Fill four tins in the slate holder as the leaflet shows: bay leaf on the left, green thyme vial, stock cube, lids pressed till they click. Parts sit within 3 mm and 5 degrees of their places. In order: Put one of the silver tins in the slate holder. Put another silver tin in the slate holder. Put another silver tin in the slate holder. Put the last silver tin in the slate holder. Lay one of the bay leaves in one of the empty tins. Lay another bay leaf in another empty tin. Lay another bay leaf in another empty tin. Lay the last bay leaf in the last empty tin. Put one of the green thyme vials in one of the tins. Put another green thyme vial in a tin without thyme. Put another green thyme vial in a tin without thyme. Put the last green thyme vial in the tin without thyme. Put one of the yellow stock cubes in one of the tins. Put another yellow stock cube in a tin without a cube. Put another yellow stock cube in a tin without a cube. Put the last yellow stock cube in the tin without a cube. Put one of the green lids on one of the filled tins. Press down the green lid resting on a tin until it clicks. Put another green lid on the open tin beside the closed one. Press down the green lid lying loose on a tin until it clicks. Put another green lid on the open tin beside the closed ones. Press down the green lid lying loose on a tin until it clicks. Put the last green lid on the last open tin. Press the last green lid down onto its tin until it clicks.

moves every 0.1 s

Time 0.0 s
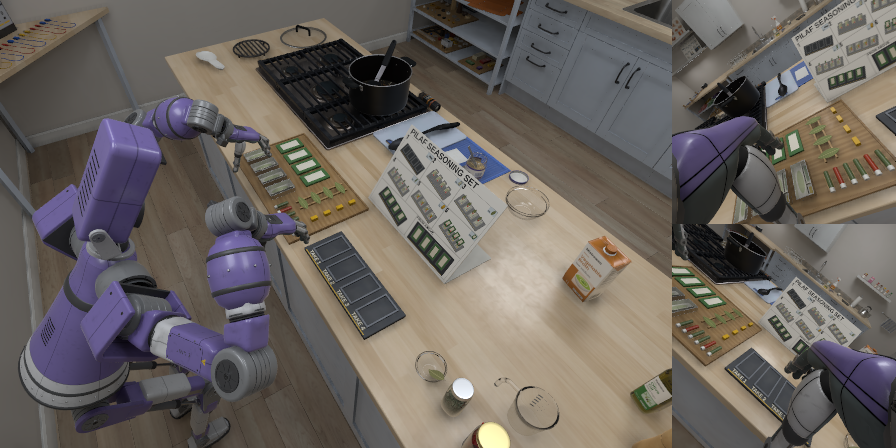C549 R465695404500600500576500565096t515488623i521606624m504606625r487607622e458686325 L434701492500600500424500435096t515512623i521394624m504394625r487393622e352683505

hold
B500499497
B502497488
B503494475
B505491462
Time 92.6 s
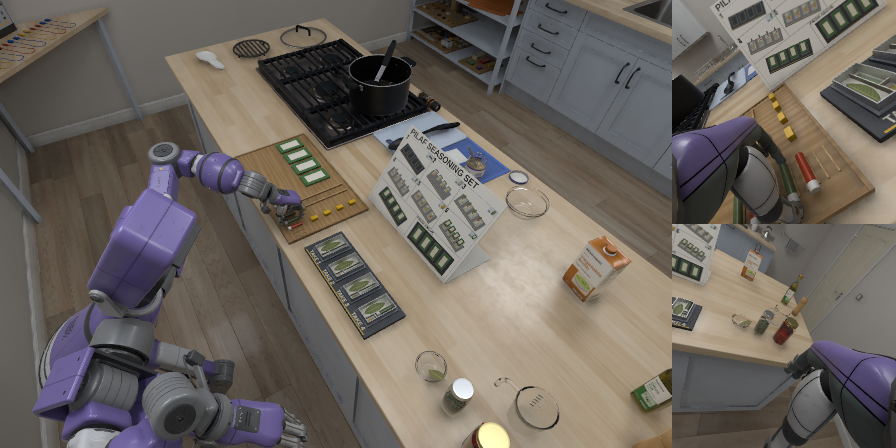C549 R470695301500600500600500501096t515488623i521606624m504606625r487607622e411687247 L461754479499600500414499449033t515487625i515422625m506457574r490460566e369703492

L500500500t500497500i500504500m500500499r500500499
L500498500t500495500i500505500m500500497r500500497
L501489499t500493499i500506499
L504479496500500499500t501493499m500500497r500500497
L513476485501500499500i501506499m500500497r500500497
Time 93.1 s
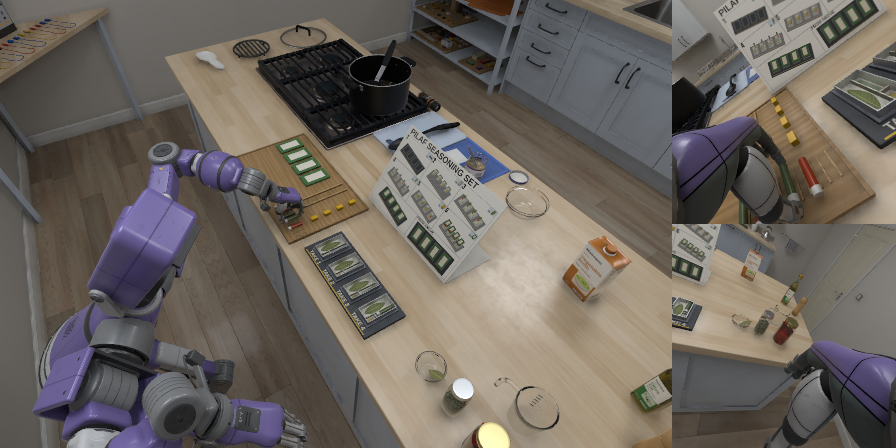C549 R470695301500600500600500501096t515488623i521606624m504606625r487607622e411687247 L462749479500600500414500449031t515486624i515423625m506456571r490459563e369703492

L524479473501500499500m500500497r500500497
L532487464501500499500t500494500m500500497r500499498
L536495460501500499500
L536499459501500498500
L536500460
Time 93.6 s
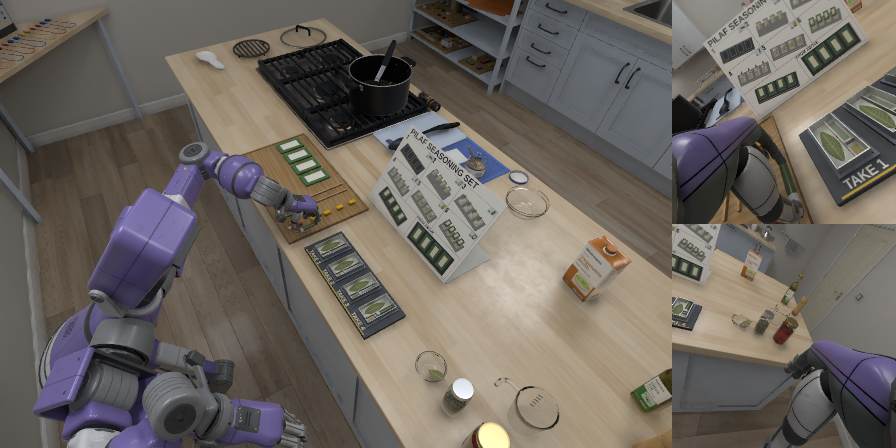C549 R470695301500600500600500501096t515488623i521606624m504606625r487607622e411687247 L478743461502600501414503449031t515486625i515423625m506456567r490459560e395705493

L536500460501501498500e558500486
L535501460e553500483
L536499459501500498500e554501478
L536501459501500498500e552502473
L535500461501500498500e546500472
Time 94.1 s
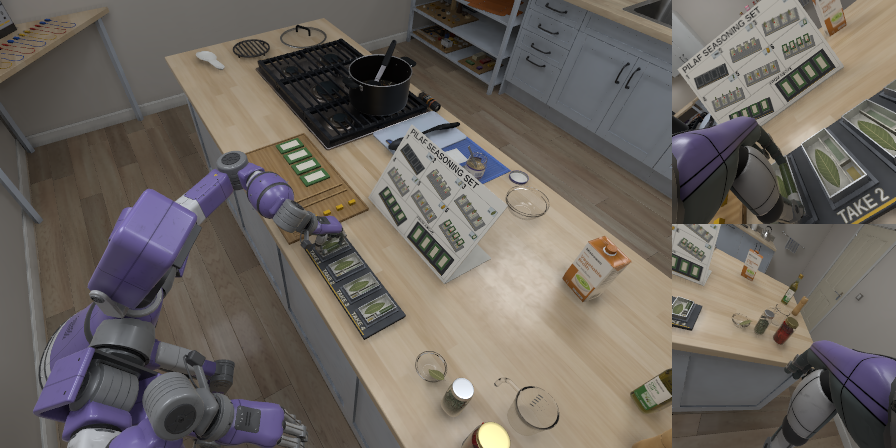C549 R470695301500600500600500501096t515488623i521606624m504606625r487607622e411687247 L497744440505600503414506449031t515486625i515423625m506456567r490459560e424705483

L535500460501500498500
L535501459501500498500
L535499460501501498500
L533501463501501498500
L530503466
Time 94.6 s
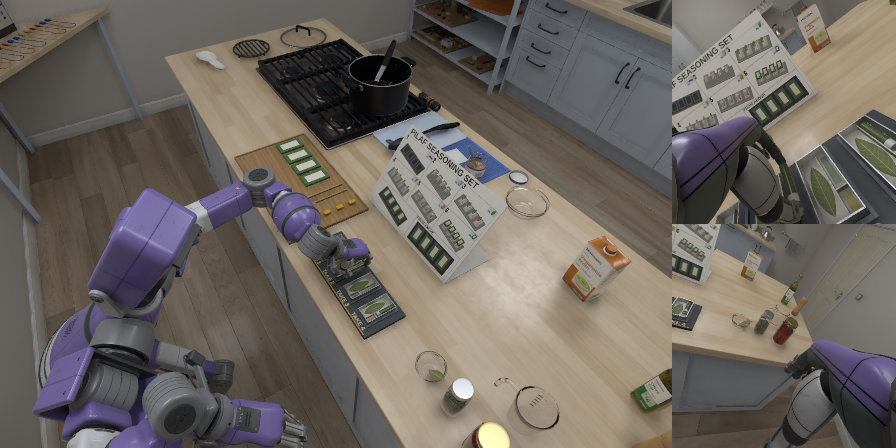C549 R470695301500600500600500501096t515488623i521606624m504606625r487607622e411687247 L516743420507600505414509450031t515486625i515423625m506456567r490459560e446706465

L523506474500500498500
L514507485
L506505494
hold
L500501500
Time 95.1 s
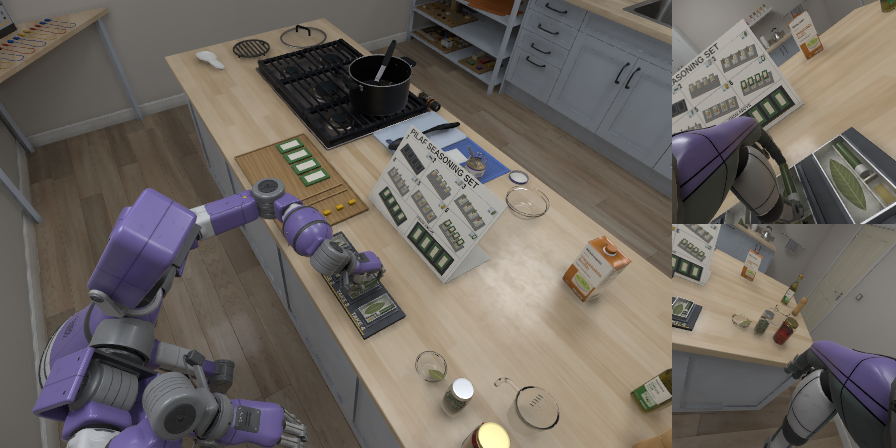C549 R470695301500600500600500501096t515488623i521606624m504606625r487607622e411687247 L523746412509600505414510450031t515486625i515423625m506456567r490459560e451707457

hold
hold
L499504499
L499507499500499500500e500500500
L500508499
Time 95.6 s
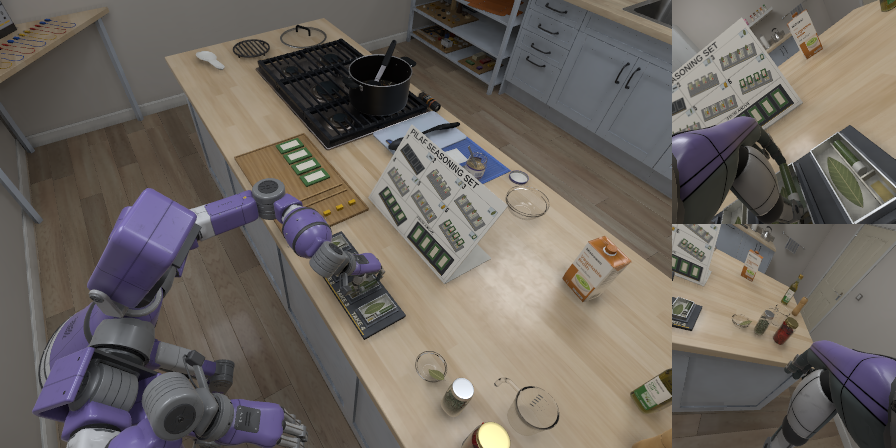C549 R470695301500600500600500501096t515488623i521606624m504606625r487607622e411687247 L523748412509599505414510449031t515486625i515423625m506456567r490459560e451708457

L500505499t500495500i500505500r500500499
L500504500t500498500i500502500
L500503500t500501500i500499500r500500501
Lt500501500i500499500r500500501
Lt500502500i500498500
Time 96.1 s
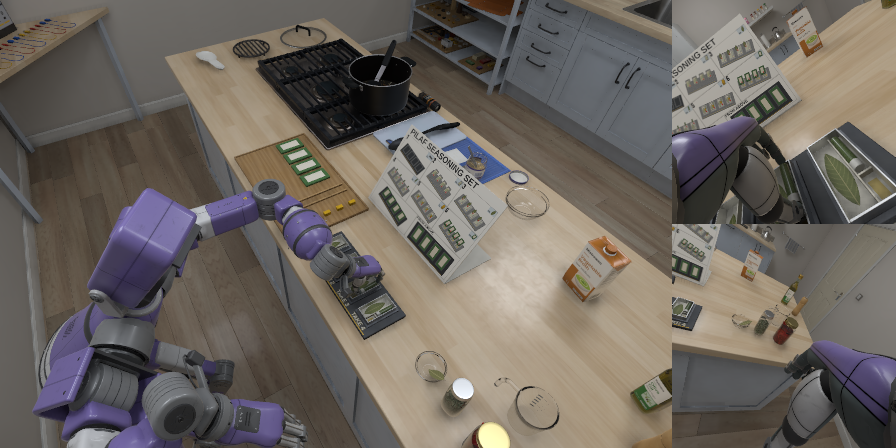C549 R470695301500600500600500501096t515488623i521606624m504606625r487607622e411687247 L523750412509599505415510449033t515487625i515421625m506456567r490459560e451708457

Lt500503500i500498500
Lt500504500i500496500
hold
hold
hold
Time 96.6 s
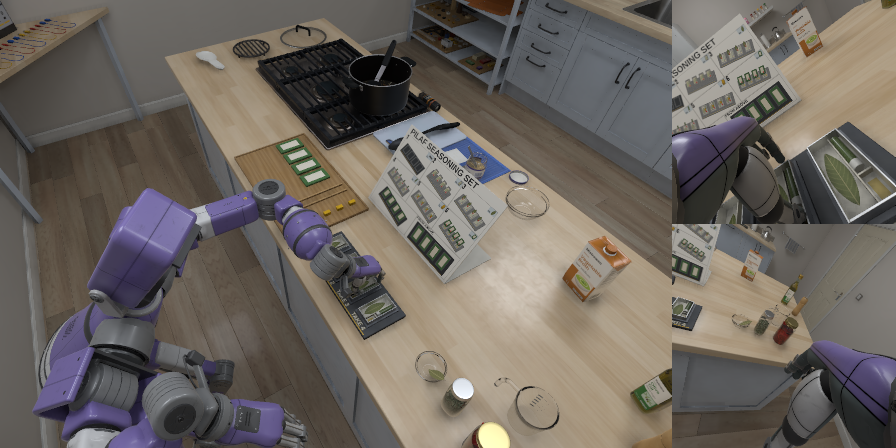C549 R470695301500600500600500501096t515488623i521606624m504606625r487607622e411687247 L523750412509599505415510449039t515491625i515417625m506456567r490458560e451708457

L496491505
L490483511
L480483524i500499500m500500503r500501502
L471490535500500501500m500500505r500501504
L465496542499500502500i500499500m500500505r500501504e465496541
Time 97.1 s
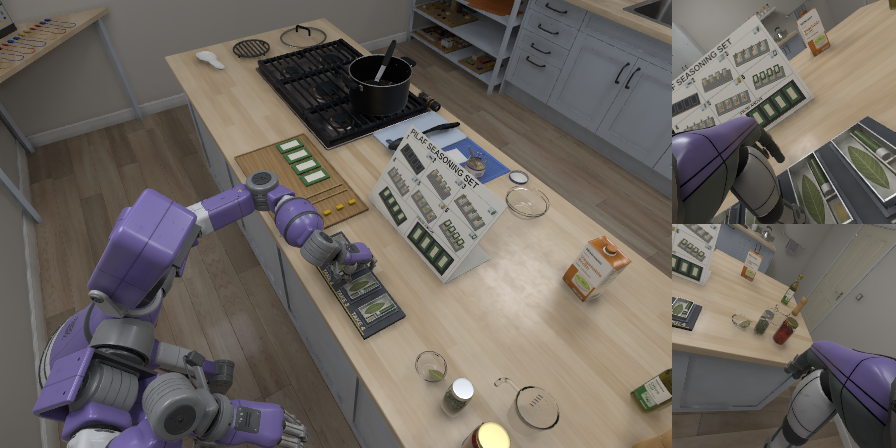C549 R470695301500600500600500501096t515488623i521606624m504606625r487607622e410687247 L515744421509599505415510449040t515492625i515417625m506457570r490459562e445706467

L463499542499500502500t500499500m500500504r500500503e461496539
L464500542499500502500r500500502
L463500543499500502500
L464501542499500503500m500500501r500500501
L464500543
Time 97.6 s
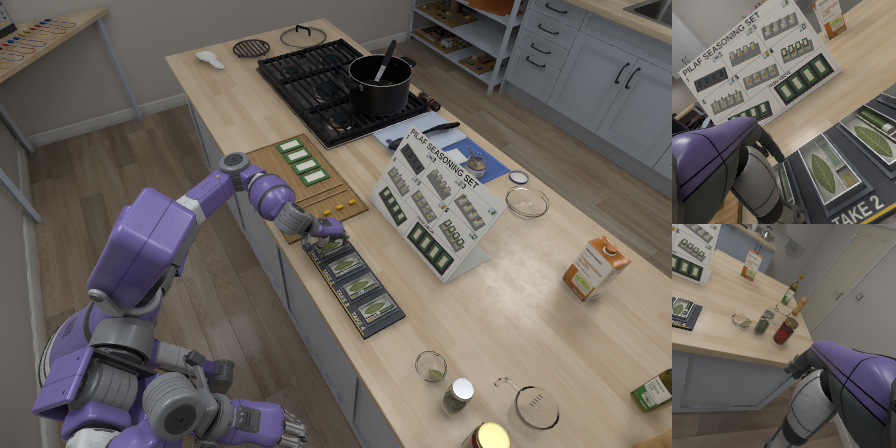C549 R470695301500600500600500501096t515488623i521606624m504606625r487607622e410687247 L495744443506600503414507449040t515491625i515416625m506457574r490460566e421706485

L464500543499500502500
L464500542499500502500
L464499542499500502500
L463500543499500502500
L464500543499500502500e441498505
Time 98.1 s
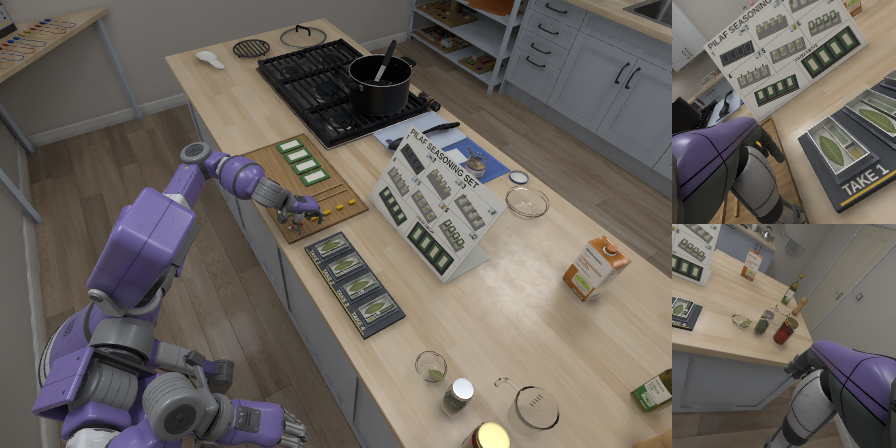C549 R470695301500600500600500501096t515488623i521606624m504606625r487607622e410687247 L478743463503600502414504449040t515491625i515416625m506457574r490460566e390704494

L464500543499500502500e442500499
L466503540499500502500e447500495
L469506536e455498492
L478511526500500501500e469500493
L489513514500500501500
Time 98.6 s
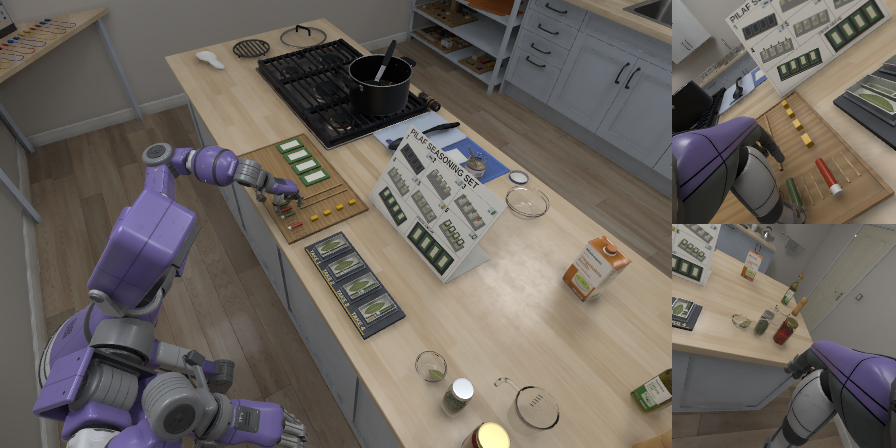C549 R470695301500600500600500501096t515488623i521606624m504606625r487607622e410687247 L459745483501600500414501449040t515491625i515416625m506457574r490460566e364703491

L496510505
hold
hold
hold
hold
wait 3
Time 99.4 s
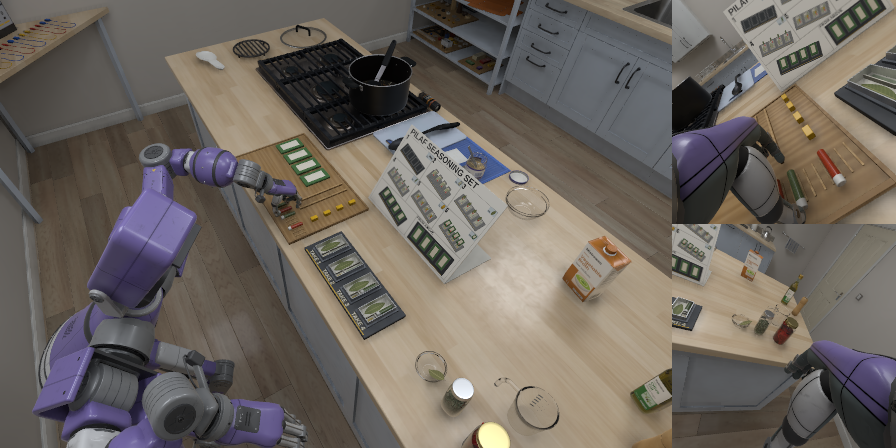C549 R470695301500600500600500501096t515488623i521606624m504606625r487607622e410687247 L458748485500600500414500449040t515491625i515416625m506457574r490460566e363703491

L501506500
L501511500499500500500
L500512500
L500511500t500499500i500503500
L500507500t500497500i500505500
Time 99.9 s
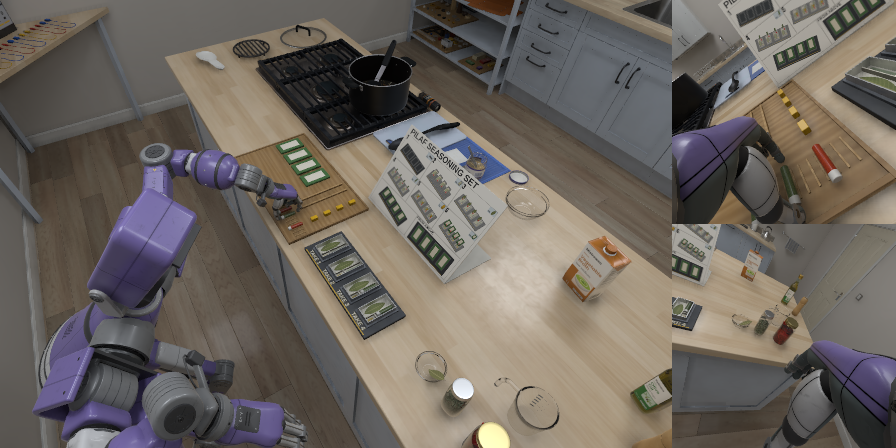C549 R470695301500600500600500501096t515488623i521606624m504606625r487607622e410687247 L458753485500600499414500449039t515491625i515417625m506457574r490460566e363703491

L500504500i500505500
Lt500497500i500504500
Lt500497500
Lt500497500
Lt500501500
Lt500497500i500505500m500500499r500500499
Lt501496499i501506499m500500497r500500497
Lt501494499i501506499
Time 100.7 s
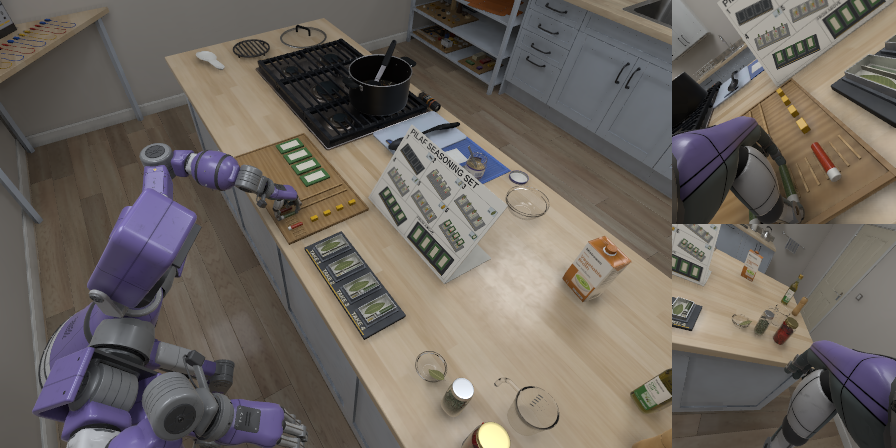C549 R470695301500600500600500501096t515488623i521606624m504606625r487607622e410687247 L458754485500600499414500449032t515487625i515424625m506457573r490460565e363703491

Lt500493499m500500497r500500497
Li500505500m500500497r500500497
Lm500500497
Li500506500m500500497r500499498
L500498500
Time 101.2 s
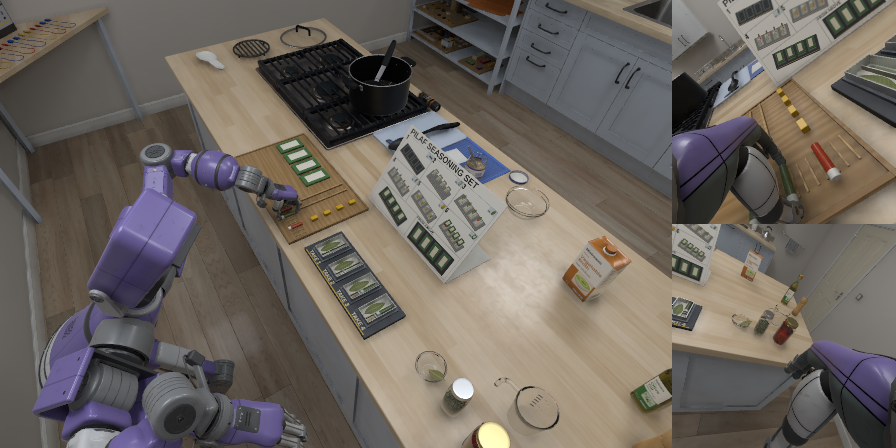C549 R470695301500600500600500501096t515488623i521606624m504606625r487607622e410687247 L458754485500600499414500449032t515486624i515423626m506457568r490459560e363703491

L501489499
L504480496
L513476486501500499500
L524479475
L532487467501500498500
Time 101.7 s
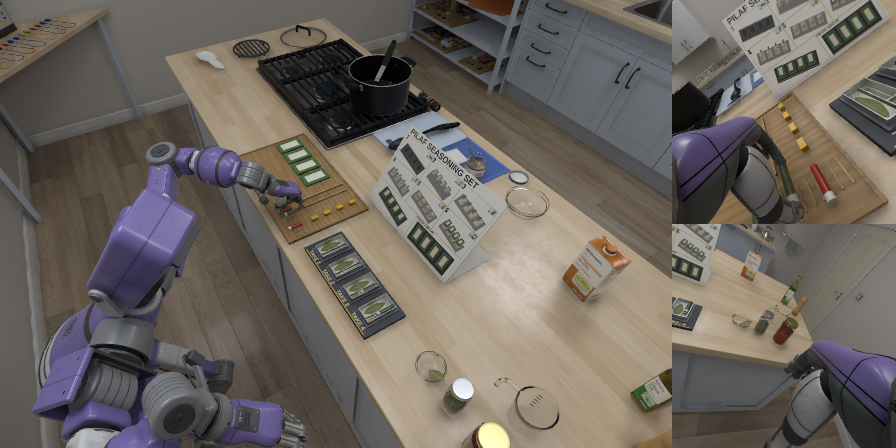C549 R470695301500600500600500501096t515488623i521606624m504606625r487607622e410687247 L462746481501600500414501449032t515486624i515423626m506457567r490459560e370703493

L535495464501500498500
L536499462501500498500
L537499461501500498500
L536500462
L536500463501500498500
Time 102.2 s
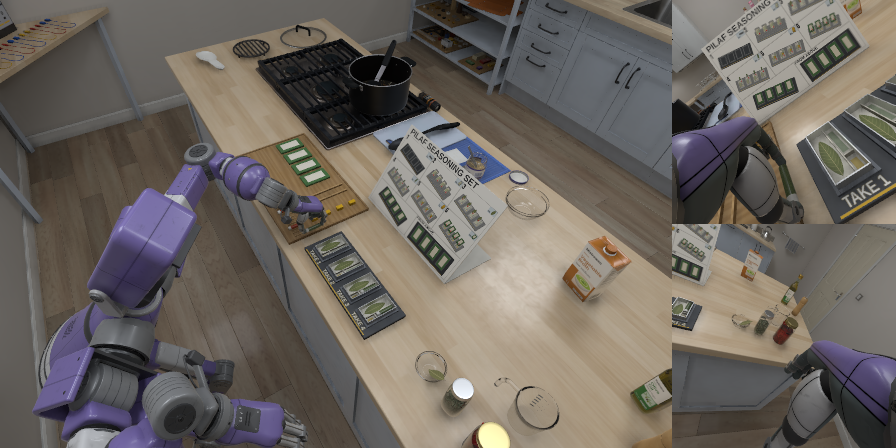C549 R470695301500600500600500501096t515488623i521606624m504606625r487607622e411687247 L483743460504600502414504449032t515486624i515423626m506457567r490459560e399705493

L536500462502500498500e555501484
L535500462502500498500
L536500462501501498500
L535501463501501498500
L534501464501500498500
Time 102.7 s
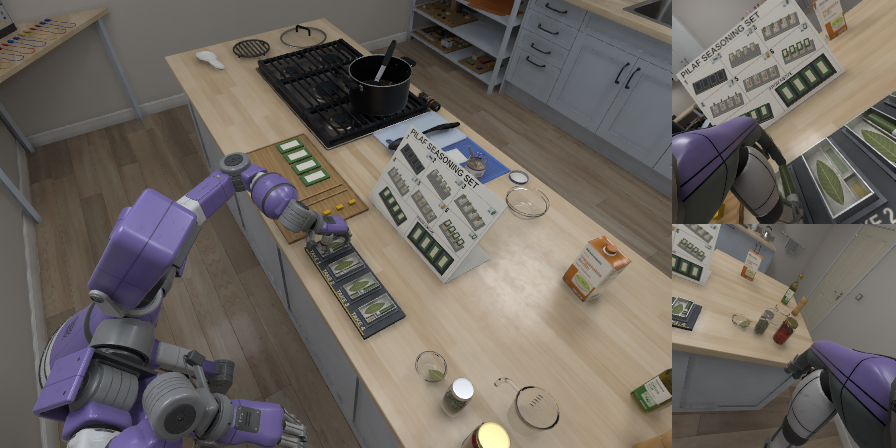C549 R470695301500600500600500501096t515488623i521606624m504606625r487607622e411687247 L502743441507600504414508450032t515486624i515423626m506457567r490459560e426706482

L532502467501500498500
L523505476e525500479
L514507485
L506505494
L501502498500500499500
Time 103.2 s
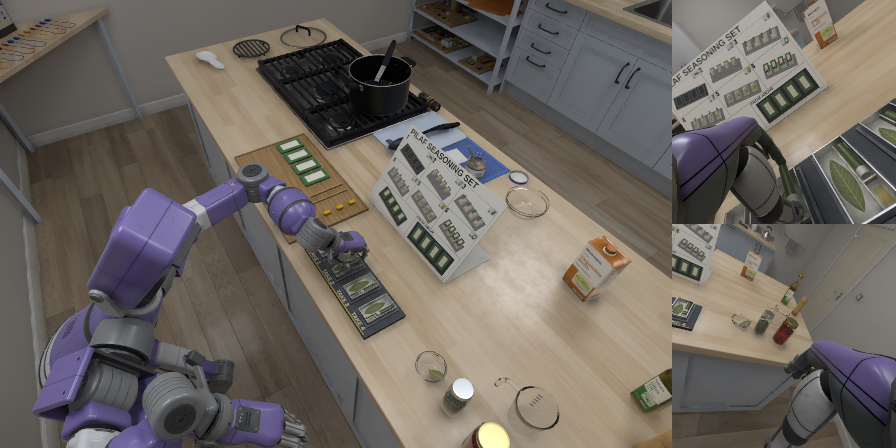C549 R470695301500600500600500501096t515488623i521606624m504606625r487607622e410687247 L513746430508600505414510450032t515486624i515423626m506457567r490459560e438707473

hold
hold
L500501501
hold
L499502500
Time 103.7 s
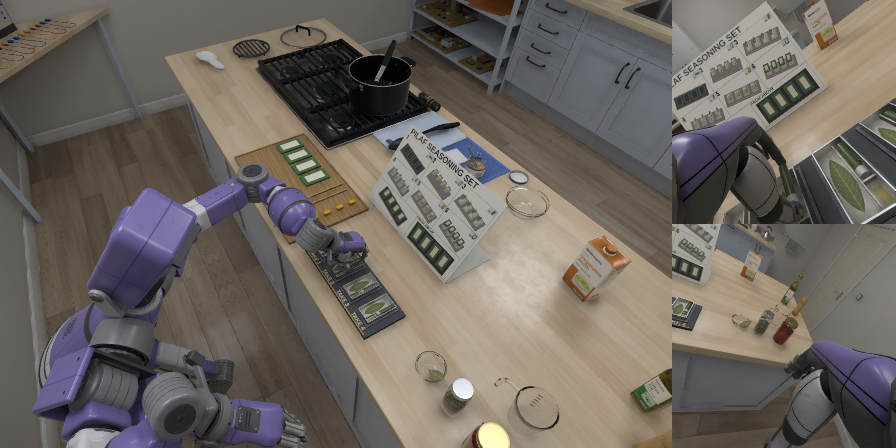C549 R470695301500600500600500501096t515488623i521606624m504606625r487607622e410687247 L513746430509599505414511450032t515486624i515423626m506457567r490459560e438707473

L498506500500499499500
L498508500
L499507501
L500505500t500497500i500503500
L500504500t500501500i500501500
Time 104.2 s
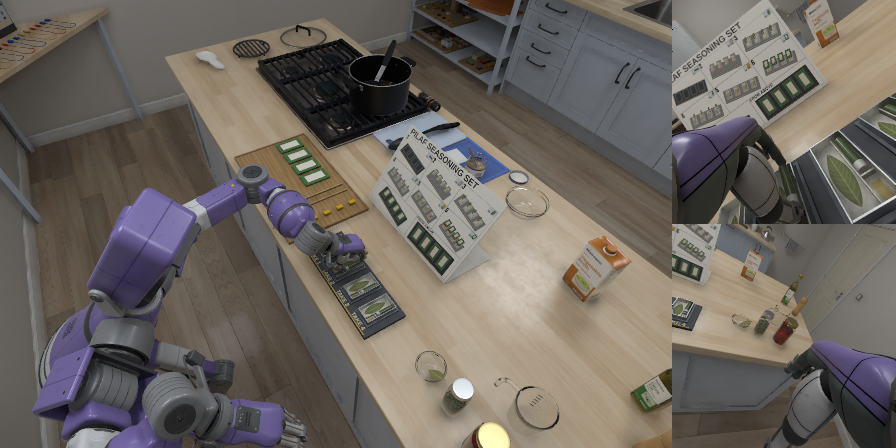C549 R470695301500600500600500501096t515488623i521606624m504606625r487607622e410687247 L512749430510599505415511449032t515486624i515423626m506457567r490459560e438708474

Li500499500
Lt500502500i500498500
Lt500502500i500497500
Lt500503500i500497500
Li500495500m500500503r500501502
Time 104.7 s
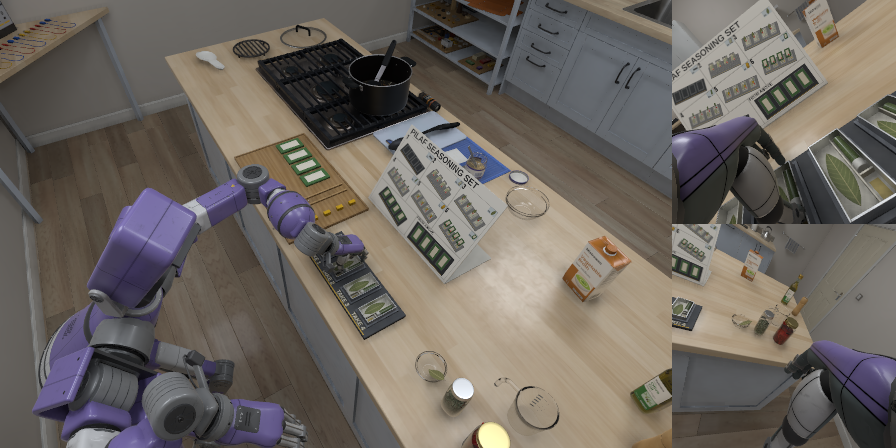C549 R470695301500600500600500501096t515488623i521606624m504606625r487607622e410687247 L512749430510599505415511449037t515490624i515420626m506457567r490459560e438709474

Lt500501500m500500505r500501504
L498496502m500500505r500501505
L495487505m500500504
L487484514r500500502
L477487527499500501500
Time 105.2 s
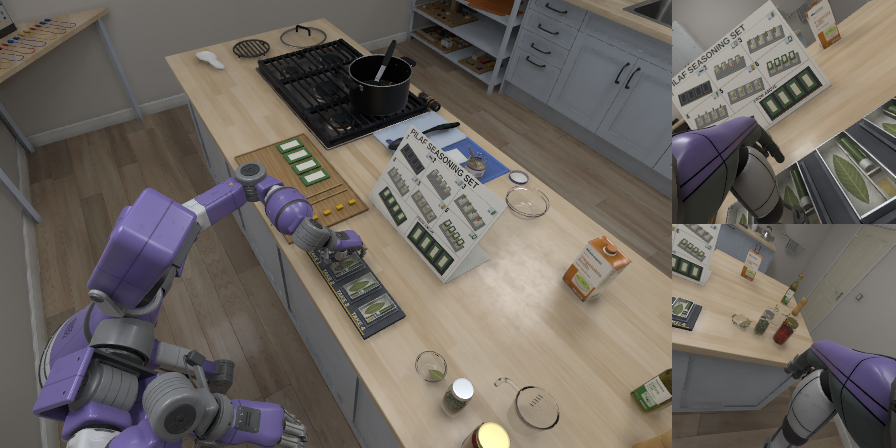C549 R470695301500600500600500501096t515488623i521606624m504606625r487607622e410687247 L510745433510599506415511449039t515491624i515416626m506457574r490460565e435707476

L469493536499500502500r500500501
L465497540499500502500
L466499539499500502500
L466500539499500502500
L466500539499500502500
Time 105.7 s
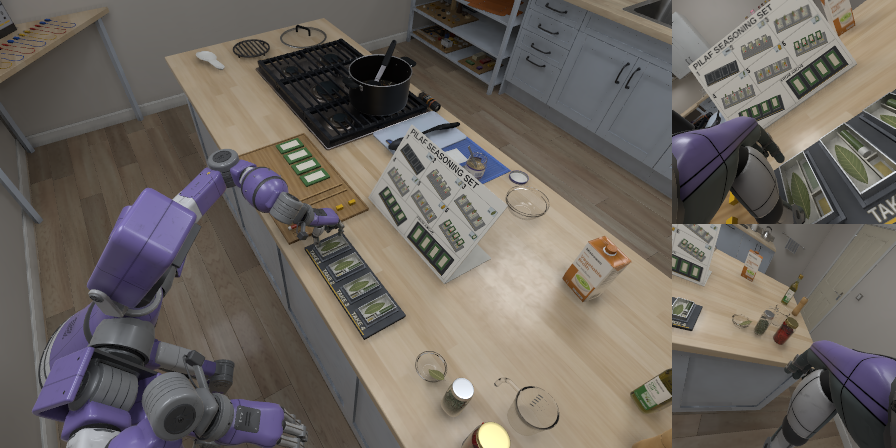C549 R470695301500600500600500501096t515488623i521606624m504606625r487607622e410687247 L492743452507600504414508449039t515491624i515416626m506457574r490460566e411706489

L465500540499500502500
L466500539499500502500
L466500539499500502500
L465500540499500503500e446496503
L465500540e446499499
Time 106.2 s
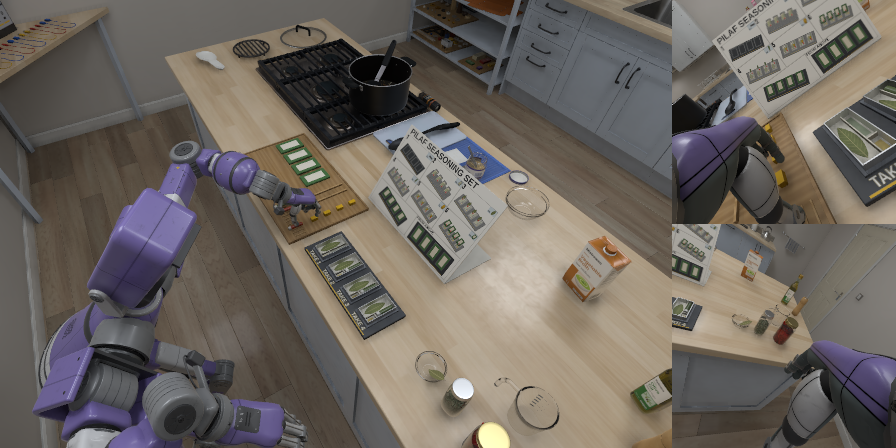C549 R470695301500600500600500501096t515488623i521606624m504606625r487607622e410687247 L475744471504600502414505449039t515491624i515416626m506457574r490460566e382703494

L466500539499500502500e451501495
L466500539499500502500
L467502538499500502500
L469504535
L476508528500500501500
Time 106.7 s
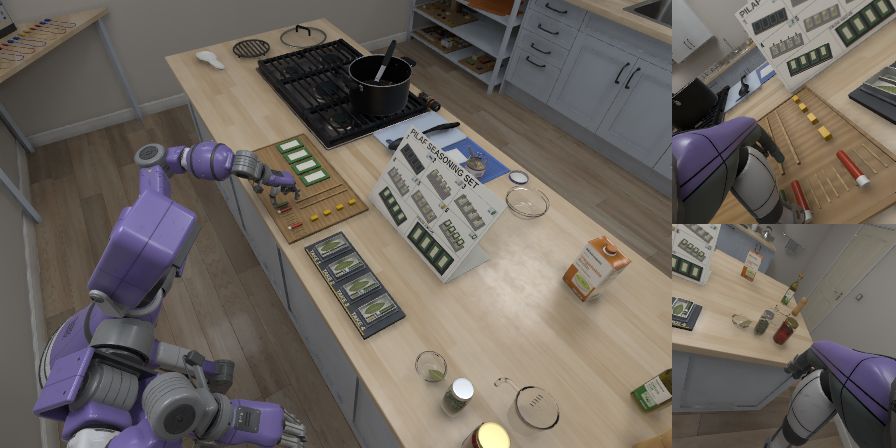C549 R470695301500600500600500501096t515488623i521606624m504606625r487607622e411687247 L455744493501600500414501449039t515491624i515416626m506457574r490460566e358703489

L485513517500500501500e484501494
L494512507e494503498
L498506502
hold
hold
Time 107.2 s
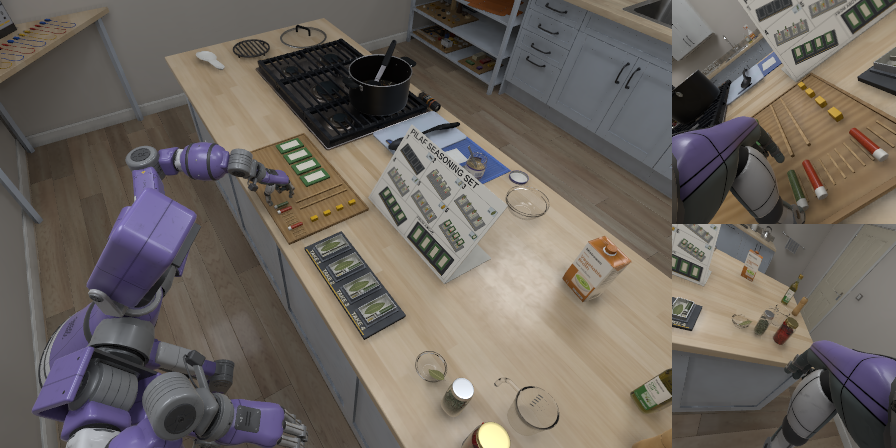C549 R470695301500600500600500501096t515488623i521606624m504606625r487607622e410687247 L451749498500600500414500449039t515491624i515416626m506457574r490460566e354703488

hold
L500506500
L500512499499500501500
L500512499
L500510500t500497500i500501499
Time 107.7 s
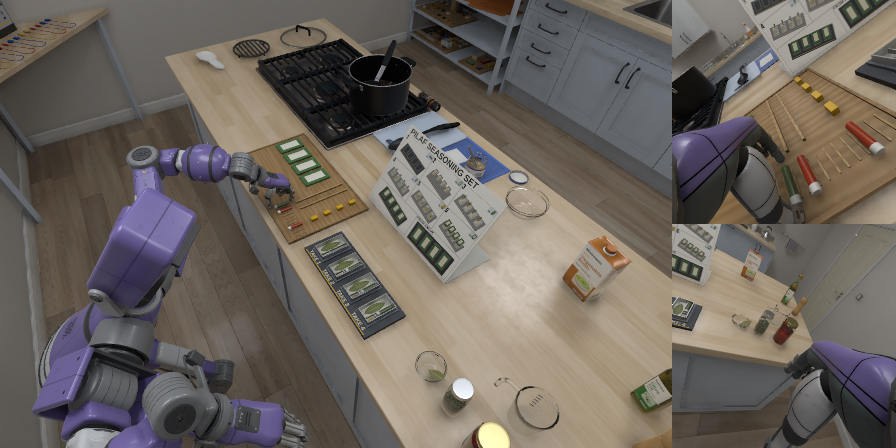C549 R470695301500600500600500501096t515488623i521606624m504606625r487607622e410687247 L451753497499600500414499449039t515491624i515416626m506457574r490460566e354703488

L500506500t500495500i500504499
L500503500i500505500
Lt500496500i500505500
Lt500501500i500501500
Lt501496500i501504500m500500499r500500499
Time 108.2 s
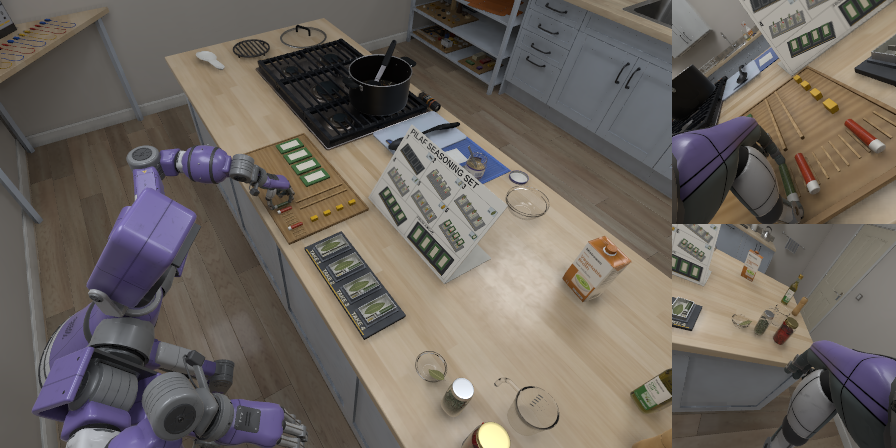C549 R470695301500600500600500501096t515488623i521606624m504606625r487607622e410687247 L451754497500600500414499449033t515487624i515421625m506457574r490460566e354703488

Lt501495500i501505500m500500497r500500497
L500499500t501494500i501506500
L501489499t500494500i500506500m500500497r500500497
L504479496500500499500m500500497r500500497
L515475485501500498500t500494499i500506499m500500497
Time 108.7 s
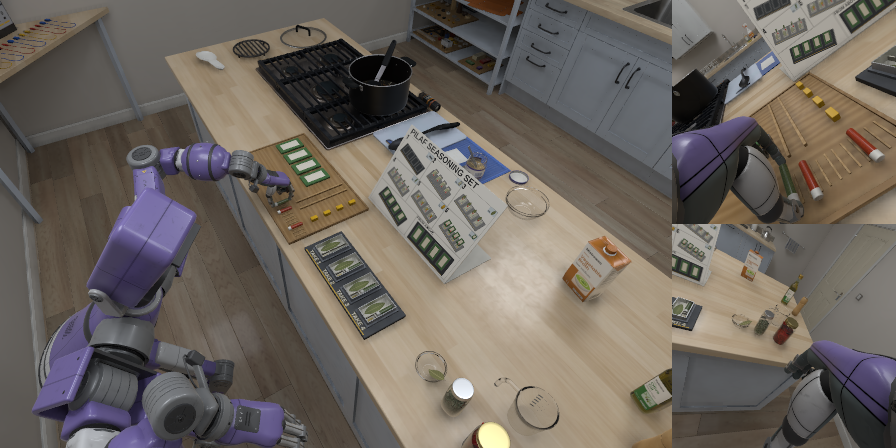C549 R470695301500600500600500501096t515488623i521606624m504606625r487607622e410687247 L452748496500600500414500449031t515485625i515422626m506457569r490460561e355703488

L527478473m500500497r500499498e530502510
L536487465501500499500e542504513
L539495461501500498500
L538499462502500497500
L538501461
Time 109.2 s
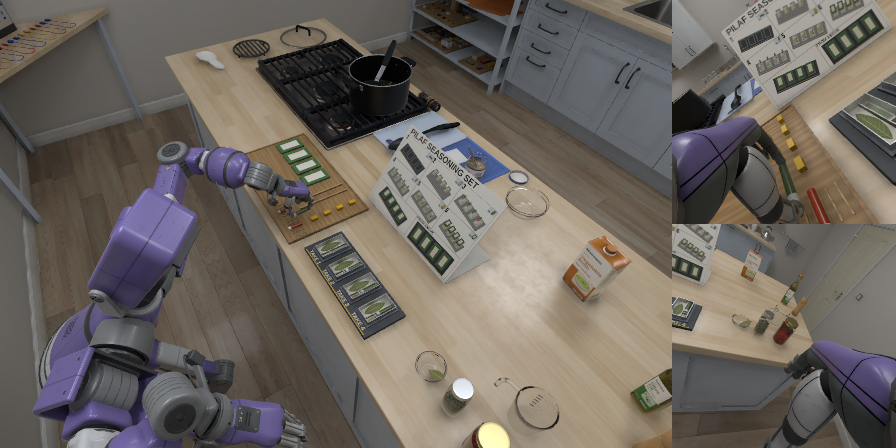C549 R470695301500600500600500501096t515488623i521606624m504606625r487607622e411687247 L471743478504600502414505449031t515485624i515422625m506457567r490459560e376704494

L538500462501501498500
L539500461501501498500
L538500462501500498500
L538500462501500497500
L537501463e552502485
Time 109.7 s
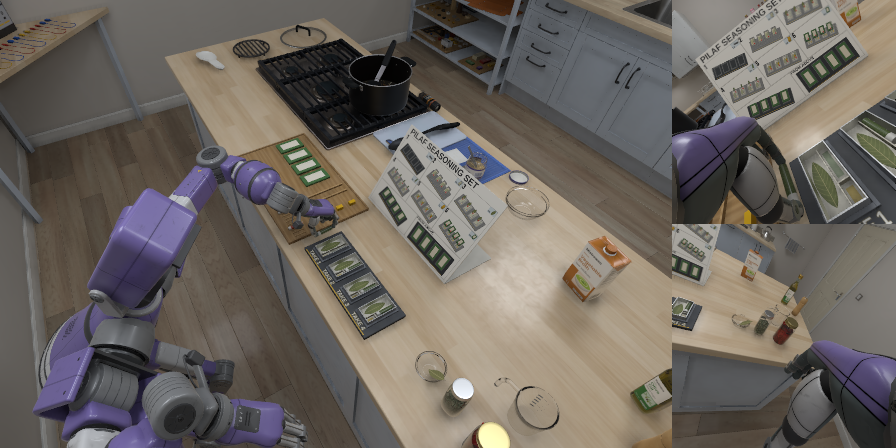C549 R470695301500600500600500501096t515488623i521606624m504606625r487607622e411687247 L490743459507600504414508450031t515485624i515422625m506457567r490459560e405706491

L533503466501500498500e547500482
L525504475
L515507485501500499500
L506506493
hold
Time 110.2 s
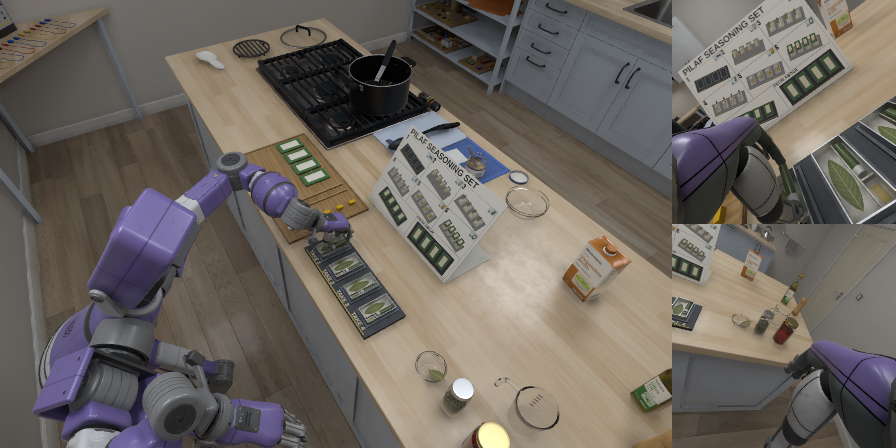C549 R470695301500600500600500501096t515488623i521606624m504606625r487607622e410687247 L501746448508599505414510450031t515485624i515422625m506457567r490459560e421706485

L500500500
hold
hold
L499504501500500499500
L498507501
L499507501
